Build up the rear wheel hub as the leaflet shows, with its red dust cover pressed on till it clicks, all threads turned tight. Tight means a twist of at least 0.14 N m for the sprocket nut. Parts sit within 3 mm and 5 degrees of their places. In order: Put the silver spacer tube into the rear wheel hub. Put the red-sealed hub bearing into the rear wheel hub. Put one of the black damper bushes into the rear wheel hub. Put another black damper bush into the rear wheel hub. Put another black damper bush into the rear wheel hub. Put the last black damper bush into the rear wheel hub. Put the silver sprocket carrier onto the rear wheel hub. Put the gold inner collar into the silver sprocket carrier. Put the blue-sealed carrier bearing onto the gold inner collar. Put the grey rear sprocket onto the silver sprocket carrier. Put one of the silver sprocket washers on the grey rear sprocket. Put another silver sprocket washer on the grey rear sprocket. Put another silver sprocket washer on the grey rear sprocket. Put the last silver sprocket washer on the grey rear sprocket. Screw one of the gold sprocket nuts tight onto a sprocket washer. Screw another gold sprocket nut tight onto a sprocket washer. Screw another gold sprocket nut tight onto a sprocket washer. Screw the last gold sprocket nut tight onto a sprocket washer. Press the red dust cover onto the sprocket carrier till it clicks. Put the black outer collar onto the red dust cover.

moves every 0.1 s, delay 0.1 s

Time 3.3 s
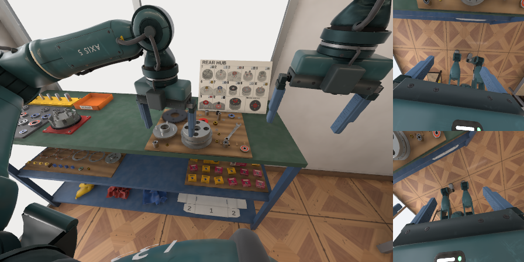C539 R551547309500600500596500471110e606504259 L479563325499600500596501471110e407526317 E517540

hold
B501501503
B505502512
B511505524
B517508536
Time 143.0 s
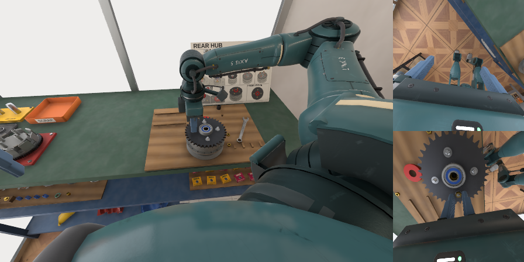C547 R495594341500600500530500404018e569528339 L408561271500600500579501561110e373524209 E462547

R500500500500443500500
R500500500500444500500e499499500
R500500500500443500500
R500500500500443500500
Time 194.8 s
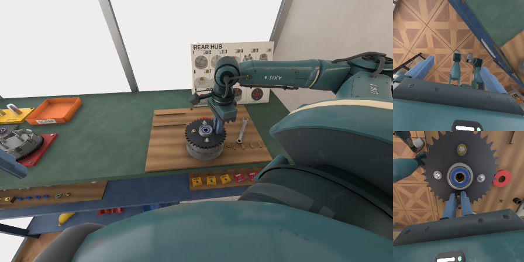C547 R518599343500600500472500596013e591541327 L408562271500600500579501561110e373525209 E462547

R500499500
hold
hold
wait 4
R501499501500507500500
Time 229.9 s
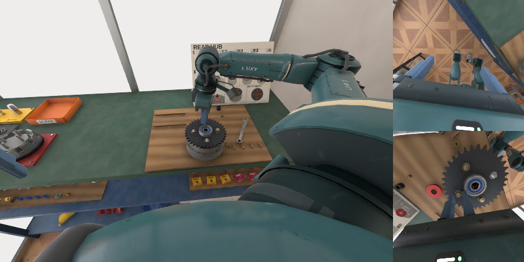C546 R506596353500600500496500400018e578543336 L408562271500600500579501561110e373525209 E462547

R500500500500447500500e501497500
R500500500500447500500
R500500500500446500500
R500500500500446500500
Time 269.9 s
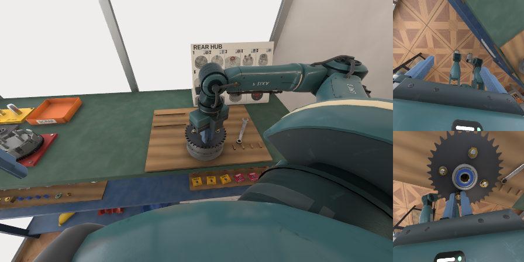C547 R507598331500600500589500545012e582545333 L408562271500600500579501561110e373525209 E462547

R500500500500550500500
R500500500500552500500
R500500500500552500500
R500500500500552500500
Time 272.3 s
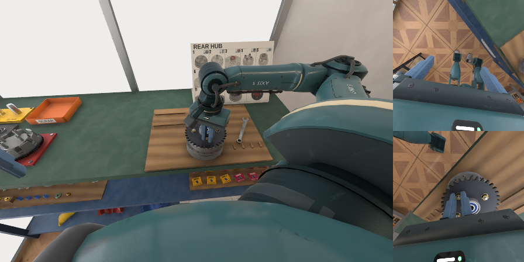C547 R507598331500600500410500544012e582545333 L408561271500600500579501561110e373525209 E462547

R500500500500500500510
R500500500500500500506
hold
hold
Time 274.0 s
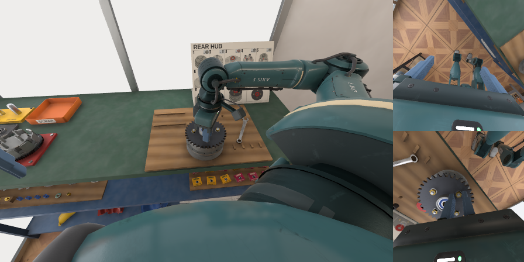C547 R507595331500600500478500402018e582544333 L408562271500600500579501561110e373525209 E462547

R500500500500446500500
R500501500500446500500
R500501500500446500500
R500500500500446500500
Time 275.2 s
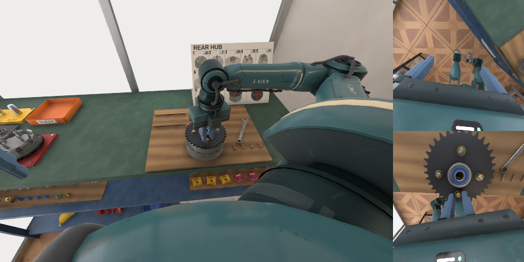C546 R507597331500600500589500546018e582545333 L408562271500600500579501561110e373525209 E462547

R500507500500487500500
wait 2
R500500500
R500500500500500500482
hold
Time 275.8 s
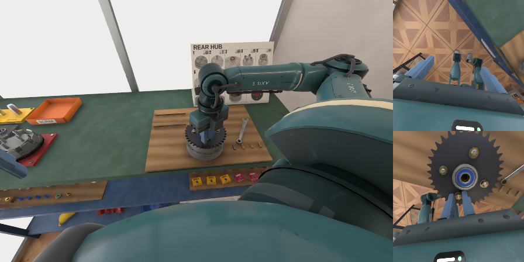C547 R507598331500600500583500556018e582544333 L408562271500600500579501561110e373525209 E462547

hold
hold
R500500500500512500500
R500500500500532500500
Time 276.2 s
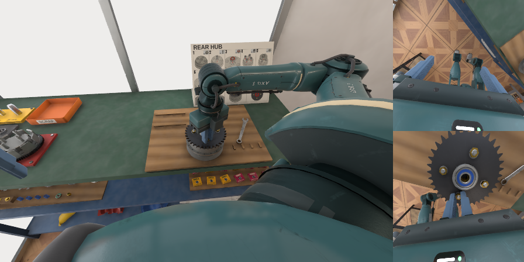C547 R507598331500600500584500555012e582544333 L408562271500600500579501561110e373525209 E462547

R500500500500547500500
R500500500500552500500
R500500500500552500500
R500500500500552500500
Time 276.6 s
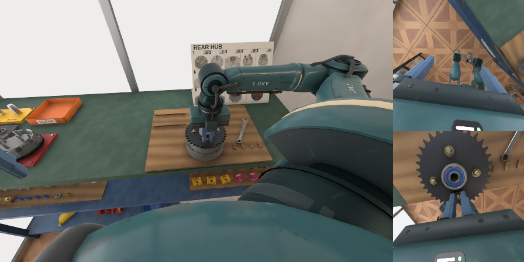C547 R507598331500600500600500492012e582545333 L408562271500600500579501561110e373525209 E462547

R500500500500553500500
R500500500500553500500
R500500500500553500500e501498500
R500500500500552500500
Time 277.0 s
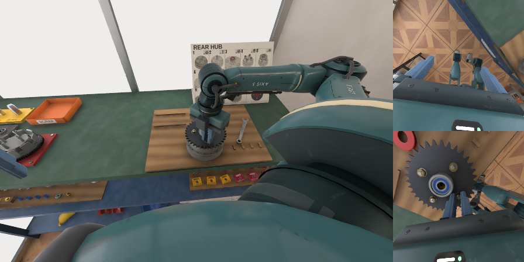C547 R507598331500600500567500425012e582545333 L408562271500600500579501561110e373525209 E462547

R500500500500552500500
R500500500500553500500
R500500500500553500500
R500500500500552500500
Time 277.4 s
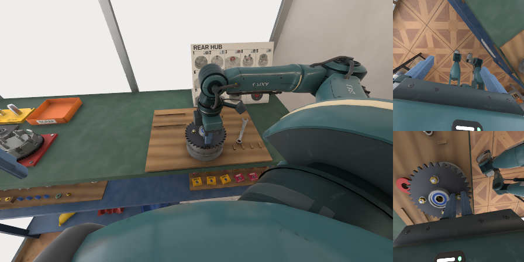C547 R507599331500600500496500400012e582546333 L408562271500600500579501561110e373525209 E462547

R500500500500552500500
R500500500500552500500e501498500
R500500500500552500500
R500500500500552500500
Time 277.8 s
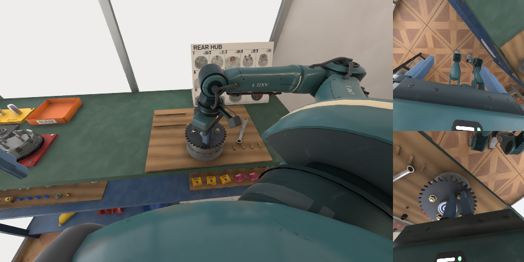C547 R507599331500600500429501430012e582546333 L408562271500600500579501561110e373525209 E462547

R500500500500553500500
R500500500500553500500
R500500500500552500500
R500500500500551500500e499497501
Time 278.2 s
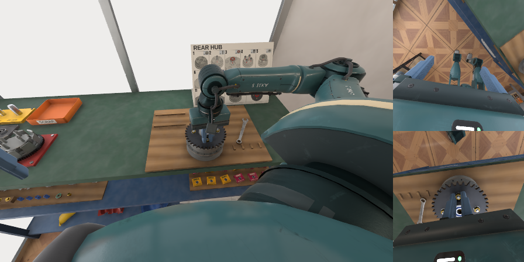C547 R507599331500600500400500499012e582546333 L408563271500600500579501561110e373525209 E462547

R500500500500541500500
R500500500500521500500
hold
hold
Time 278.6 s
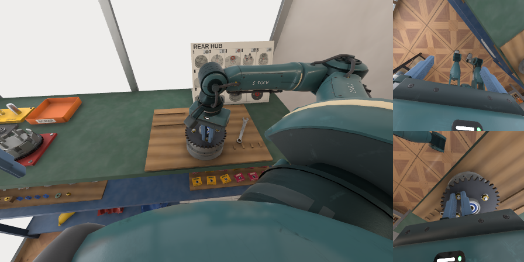C547 R507598331500600500410500544012e582544333 L408561271499600500579501561110e373525209 E462547

R500500500500500500510
R500500500500500500506
hold
hold
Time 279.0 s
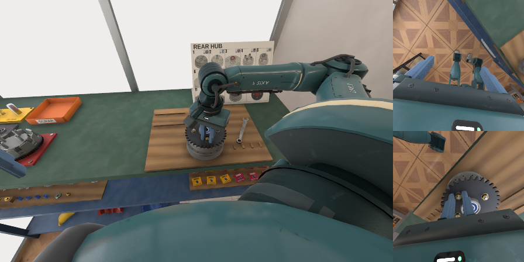C547 R507598331500600500410500544018e582544333 L408561271500600500579501561110e373525209 E462547

R500499500500498500500
R500495500500492500500
R500490500500483500500
R500492500500468500500
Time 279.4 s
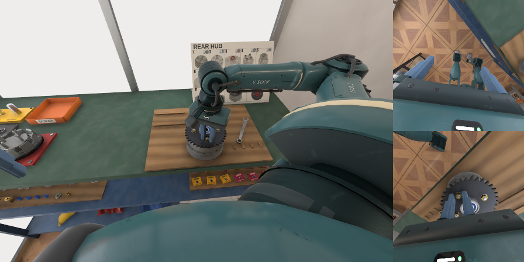C547 R507596331500600500406500533018e582544333 L408561271500600500579501561110e373525209 E462547

R500497500500455500500
R500500500500447500500
R500500500500446500500
R500500500500447500500
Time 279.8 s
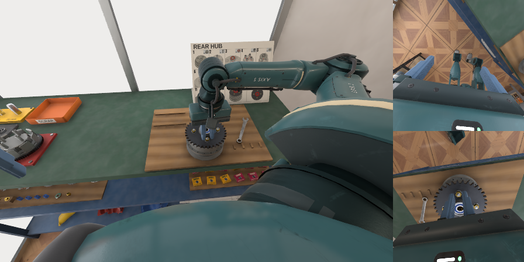C547 R507595331500600500407500463018e582544333 L408561271500600500579501561110e373525209 E462547

R500500500500447500500
R500500500500446500500e500497500
R500500500500446500500
R500500500500447500500
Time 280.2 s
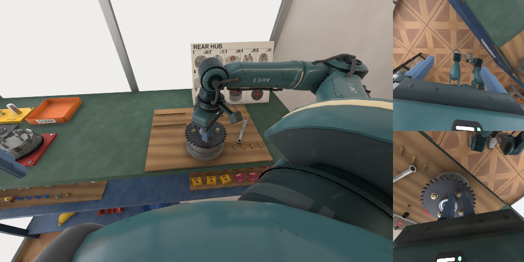C546 R507595331500600501460501408018e582544333 L408562271500600500579501561110e373525209 E462547

R500501500500447500500
R500500500500447500500
R500500500500446500500
R500500500500446500500
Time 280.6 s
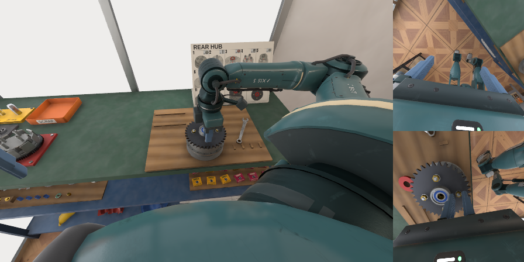C547 R507596331500600501536500407018e582545333 L408562271500600500579501561110e373525209 E462547

R500500500500446500500
R500500500500446500500e501497500
R500500500500447500500
R500500500500446500500
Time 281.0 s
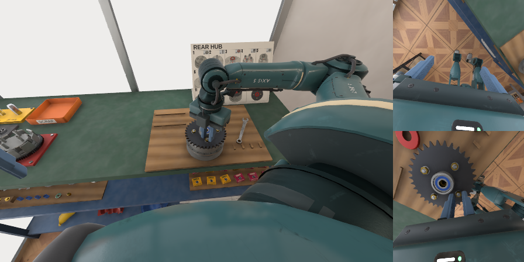C546 R507596331500600501591500458018e582544333 L408562271500600500579501561110e373525209 E462547

R500500500500445500500
R500500500500446500500
R500501500500449500500
R500506500500461500500
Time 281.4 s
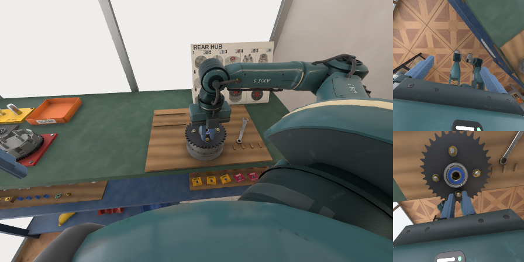C546 R507596331500600500594500534018e582545333 L408562271500600500579501561110e373525209 E462547

R500510500500474500500
R500508500500487500500
hold
hold
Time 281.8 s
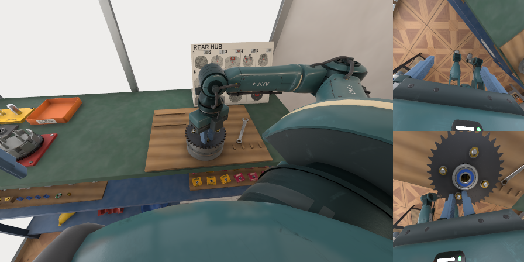C547 R507599331500600500583500556018e582545333 L408562271500600500579501561110e373525209 E462547

R500499500500500500482
hold
hold
R500500500
R500500500500504500500
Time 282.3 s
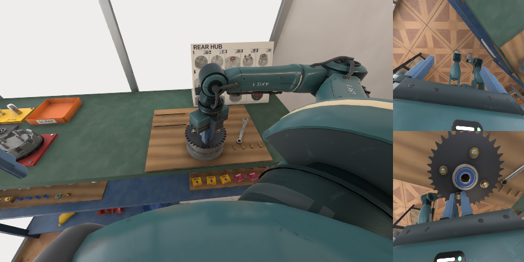C547 R507598331500600500583500556012e582545333 L408562271500600500579501561110e373525209 E462547

R500500500500522500500
R500500500500542500500e501498500
R500500500500551500500
R500500500500553500500
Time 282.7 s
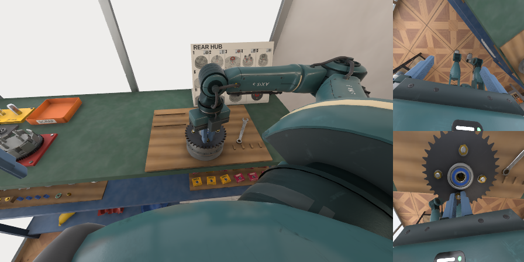C547 R507599331500600501598500519012e582545333 L408562271500600500579501561110e373525209 E462547

R500500500500554500500
R500500500499555500500
R500500500499554500500
R500500500500554500500e501498500
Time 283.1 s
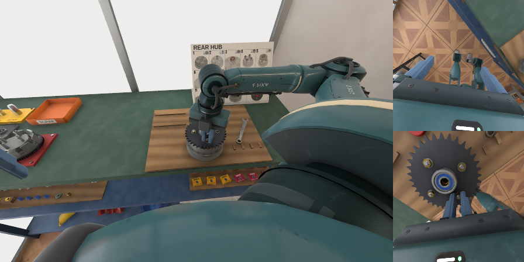C547 R507599331500600500583500444012e582546333 L408562271500600500579501561110e373525209 E462547

R500500500500554500500
R500500500500554500500
R500500500500554500500
R500500500500554500500
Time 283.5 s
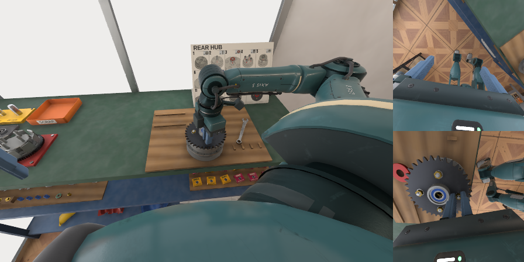C546 R507599331500600500519500402012e582546333 L408563271500600500579501561110e373525209 E462547

R500500500500553500500
R500500500500554500500e499497501
R500500500500555500500
R500500500499555500500
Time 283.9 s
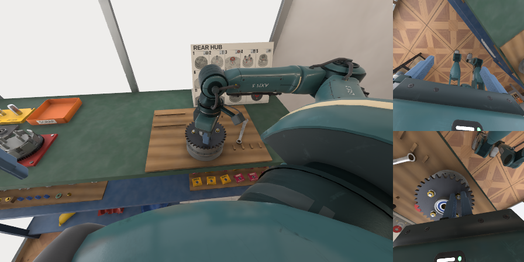C546 R507598331500600501445500417012e582545333 L408562271499600500579501561110e373525209 E462547

R500500500499554500500
R500500500500553500500
R500500500500554500500
R500500500500553500500
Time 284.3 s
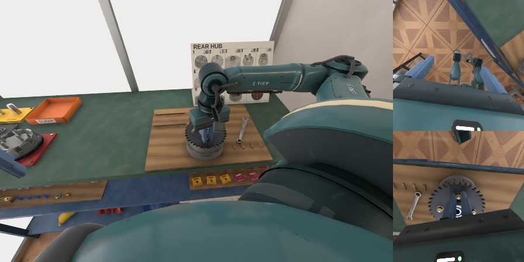C547 R507598331500600500402500480012e582545333 L408561271500600500579501561110e373525209 E462547

R500500500500543500500
R500500500500530500500
R500500500500517500500
hold
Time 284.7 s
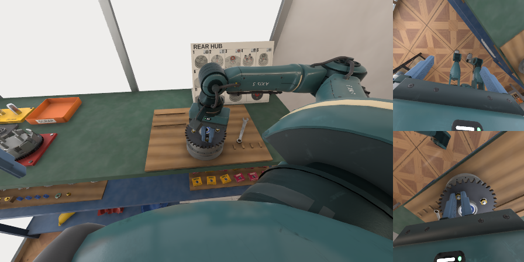C547 R507598331500600501406500533013e582546333 L408561271500600500579501561110e373525209 E462547

hold
R501500500500502500510
R501500500500502500506
hold
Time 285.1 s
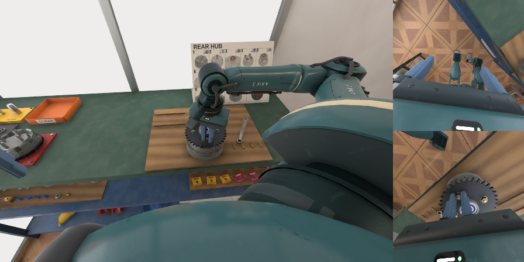C547 R507598331500600501406500535019e582546333 L408561271500600500579501561110e373525209 E462547

hold
hold
hold
R500492501500499500500
R500484503500494500540
